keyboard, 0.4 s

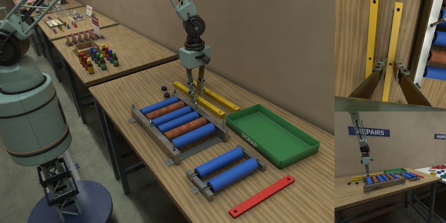R 78 682 1204, 0 100 0, -87 0 -50, 23. Base. Camera 715, -5 54 84, 100 10 0

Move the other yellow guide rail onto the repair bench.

> f1 z19
